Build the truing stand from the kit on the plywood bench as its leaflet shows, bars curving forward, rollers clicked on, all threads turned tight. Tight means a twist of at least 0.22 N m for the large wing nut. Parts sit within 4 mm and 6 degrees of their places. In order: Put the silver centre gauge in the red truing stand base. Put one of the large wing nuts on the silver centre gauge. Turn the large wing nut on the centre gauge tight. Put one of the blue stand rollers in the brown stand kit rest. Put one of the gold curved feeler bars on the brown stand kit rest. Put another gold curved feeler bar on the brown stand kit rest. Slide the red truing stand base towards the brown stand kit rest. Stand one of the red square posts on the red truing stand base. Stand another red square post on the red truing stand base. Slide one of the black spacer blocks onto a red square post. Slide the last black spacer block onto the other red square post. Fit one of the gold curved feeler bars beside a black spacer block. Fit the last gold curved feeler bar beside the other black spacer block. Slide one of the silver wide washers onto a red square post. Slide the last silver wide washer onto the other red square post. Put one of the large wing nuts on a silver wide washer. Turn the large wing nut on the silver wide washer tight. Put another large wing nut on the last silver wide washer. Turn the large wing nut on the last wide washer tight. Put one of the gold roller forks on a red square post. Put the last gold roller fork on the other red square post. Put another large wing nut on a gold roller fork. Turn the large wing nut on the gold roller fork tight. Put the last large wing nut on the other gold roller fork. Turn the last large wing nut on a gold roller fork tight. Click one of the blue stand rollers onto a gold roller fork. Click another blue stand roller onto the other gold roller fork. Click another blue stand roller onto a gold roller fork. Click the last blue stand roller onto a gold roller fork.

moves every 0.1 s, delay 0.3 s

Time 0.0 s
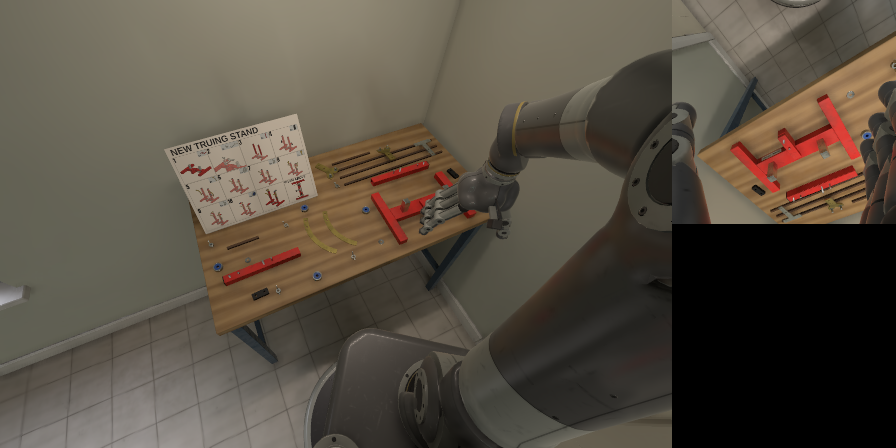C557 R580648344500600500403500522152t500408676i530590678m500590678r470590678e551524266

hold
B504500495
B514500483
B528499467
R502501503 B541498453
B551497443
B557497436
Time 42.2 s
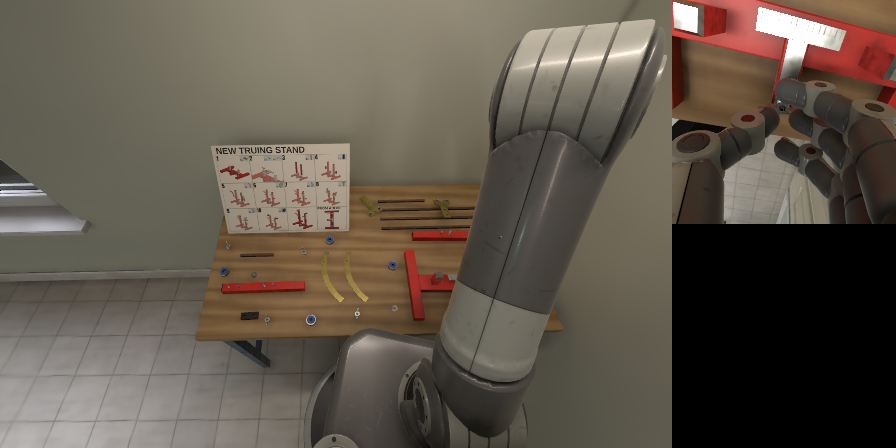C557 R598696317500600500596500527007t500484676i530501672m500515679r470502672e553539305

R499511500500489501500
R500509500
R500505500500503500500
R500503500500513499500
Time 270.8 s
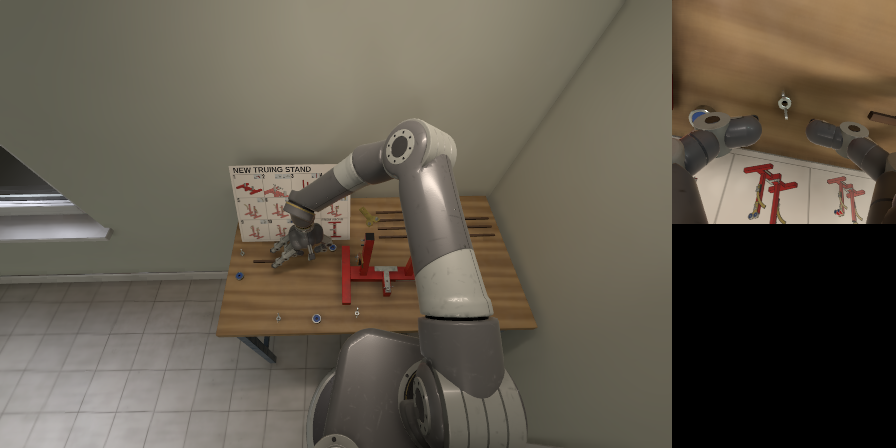C557 R479734372500600500402500479035t500469658i530625657m500528660r470624657e539592345

R499512499t500507500m500495500
R499523499500501500500
R499524499m500495500
R499518501m500495500
R500512500t500502500m500495500
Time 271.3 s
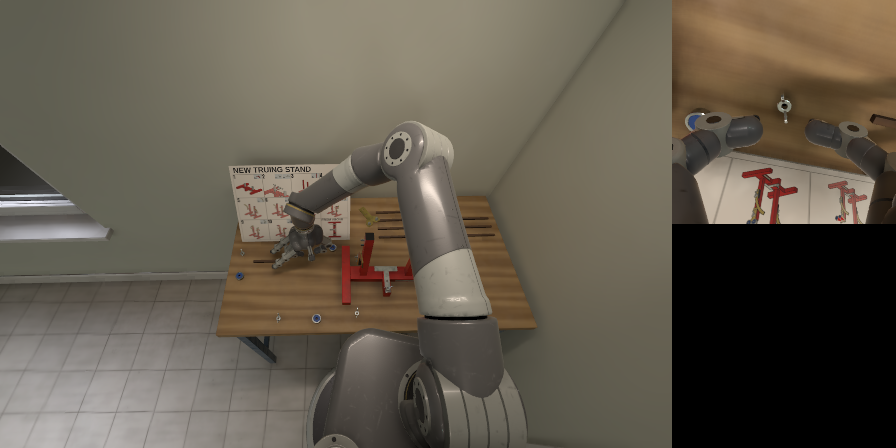C557 R478738372500600500402500479031t500472658i530625657m500526660r470624657e538593345

R500507500t500502500m500495500
Rt500503500m500495500
Rt500504500m500495500
Rt500504500m500495500
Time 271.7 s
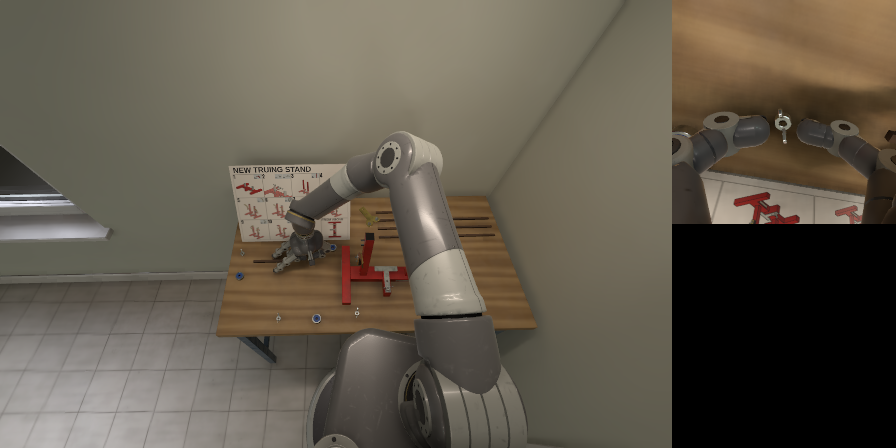C557 R478745372500600500402500480020t500476658i530625657m500520660r470624657e536600346

Rt500504500m500495500
Rt500504499m500495500
Rt500505499m500495500
Rt500500499m500499499
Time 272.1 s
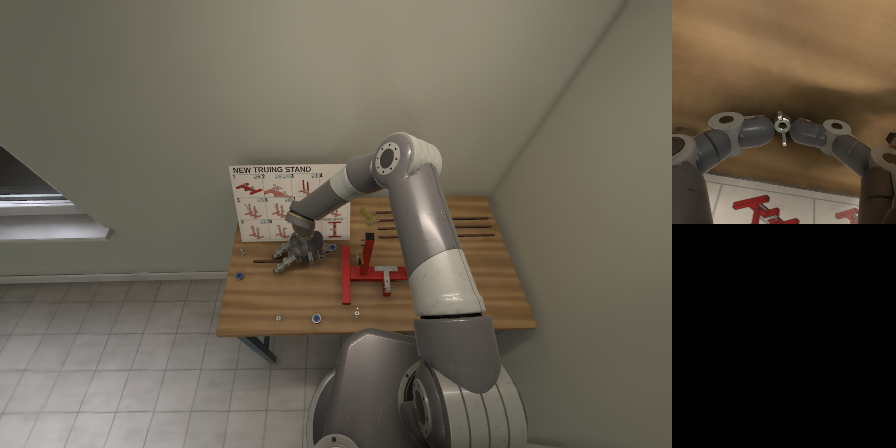C557 R478746372500600500402500480011t500480659i530625657m500514660r470624657e536600346

Rt500501498i500498502m500496497r500499501
Rt500503497i500493506m500495496r500494505
Ri500493506m500495497r500493506
Rt500505498i500492506m500494497r500492506
R500499500i500492506m500493497r500492506
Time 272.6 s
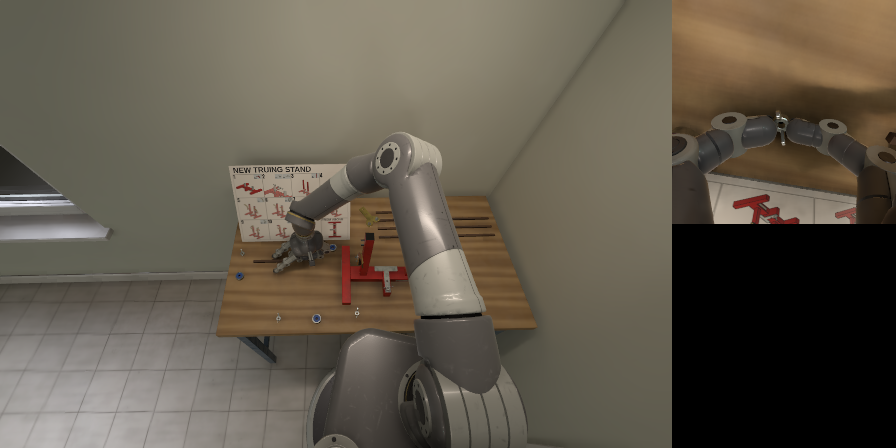C557 R478746372500600500402500480007t500481658i530625657m500512660r470624657e536600346

R500497500t500506497i500492506m500492496r500492506
R500493500i500492505r500492505e504497500
R501489499501502499500i500492505m500491496r500492505
R503483498503509493500i500492505r500492505
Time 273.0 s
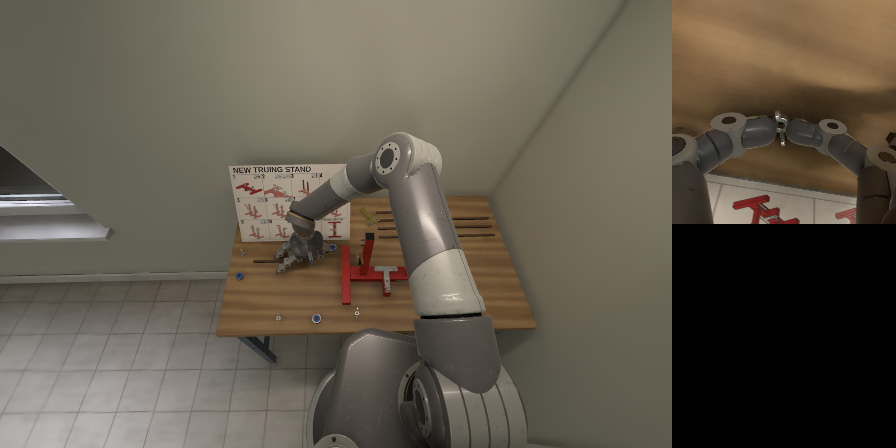C557 R478746372500600500402500480007t500482658i530615664m500512660r470615664e536600346

R506476496506517486500i500492505r500492505
R511469493511525480500i500492504r500492504
R519465491515530475500
R523464489517531472500e444483473
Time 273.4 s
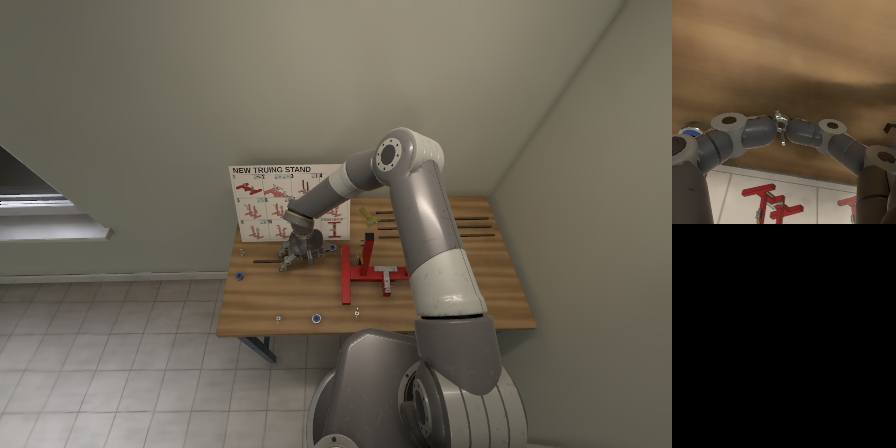C557 R479741371504600502401504486007t500482658i530605671m500512661r470606671e533596345

R524468489519530471500i500496501m500491495r500496502e445498475
R524473488521528470500
R523477487522527470500
R522480486525525470500
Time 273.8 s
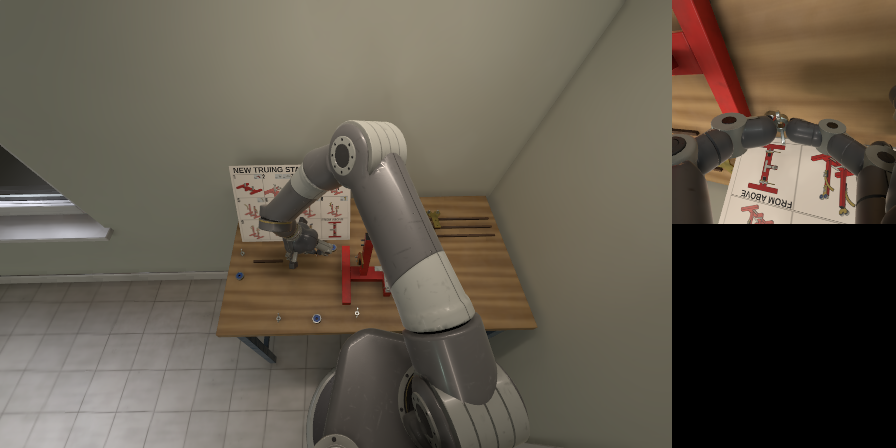C557 R487726368540591512412535531007t500482658i530598675m500512661r470598675e513584336

R522483487527523469500
R523486487528520470500
R523488487529518471500
R522491489528515474500
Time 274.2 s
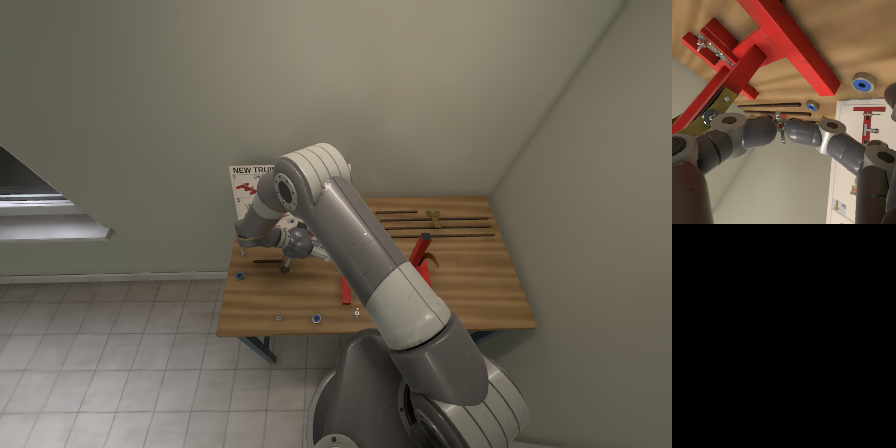C557 R499715363579561512452547574007t500482658i530594676m500512661r470594677e491591325

R520495491525511478500e484546489
R518498494519507483500
R515500497513504488500
R509500499507502493500
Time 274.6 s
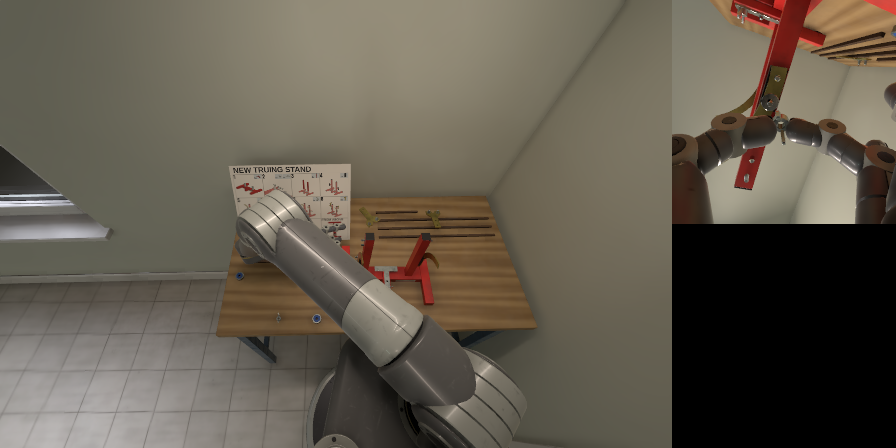C557 R509709357598520504492521597007t500482658i530594676m500512661r470594677e475610317

hold
hold
R501503500500499499500
R502506499500498499500
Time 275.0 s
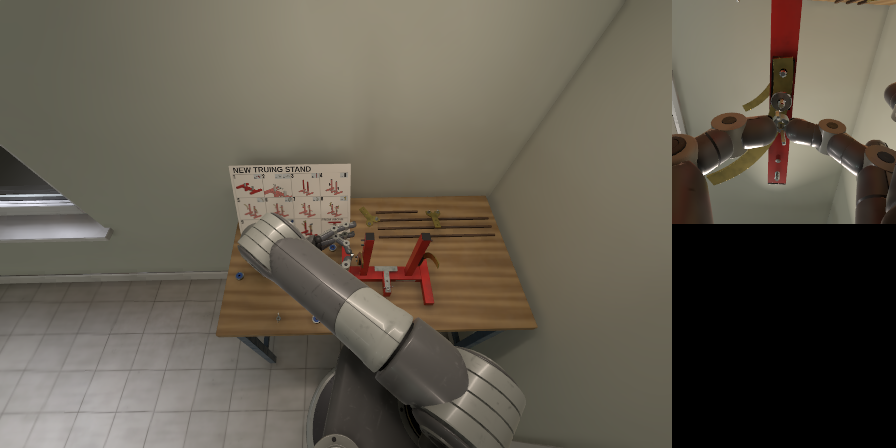C557 R515708355600501498502500600007t500482658i530594676m500512661r470594677e473621315

R501507499500498500500
R501505500500498500500
R501503500
R502502500500499500500
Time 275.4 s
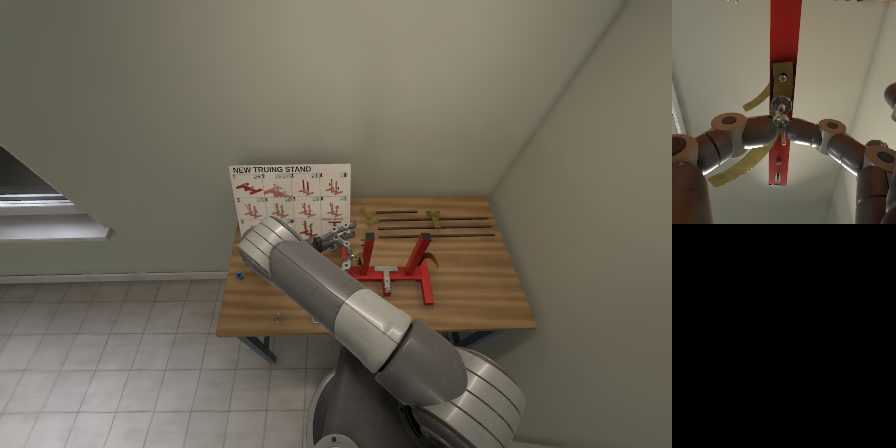C557 R515709355600500500500500600007t500482658i530594676m500512661r470594677e473623314

R502501500
R504500500
R505499500
R505499500
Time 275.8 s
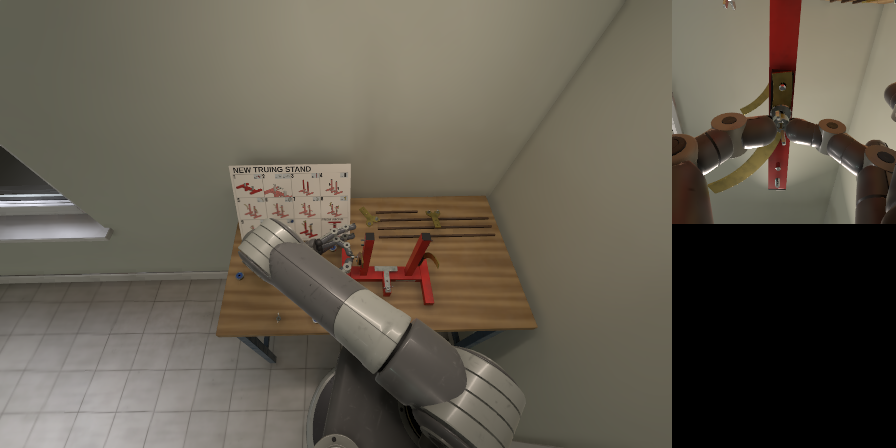C557 R515711355600500502498500600007t500482658i530594676m500512661r470594677e473624314

hold
hold
Rt500504498m500493496
R500500500t500501500m500498499
